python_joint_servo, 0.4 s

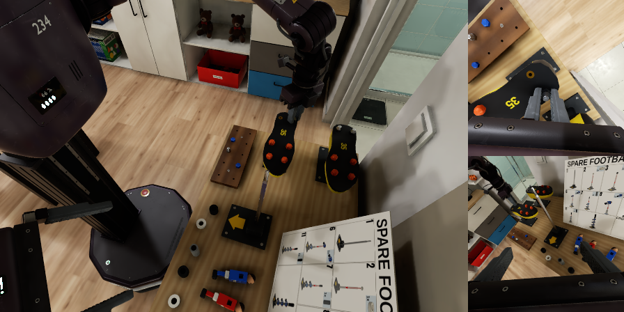R joints -38 56 67 144 -71 22 -80, 370 -240 335, 53 64 -56, 56 -76 -32, 110. L joints 106 31 -127 68 -68 23 82, 598 273 149, 0 -1 -100, 72 70 0, 14. Torso joints 737. Base. Camera 551 -282 669, -15 57 -81, 97 25 0
right.servo_j([-0.663, 0.975, 1.175, 2.518, -1.234, 0.376, -1.390])
right.gripper.move(0.110)
left.servo_j([1.844, 0.534, -2.211, 1.180, -1.184, 0.406, 1.424])
left.gripper.move(0.014)
torso.move(0.737)
base.move(0.000, 0.000, 0.000)

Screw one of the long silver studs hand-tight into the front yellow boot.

right.servo_j([-0.663, 0.975, 1.174, 2.517, -1.234, 0.375, -1.391])
left.servo_j([1.861, 0.526, -2.246, 1.189, -1.160, 0.424, 0.510])
left.gripper.move(0.008)
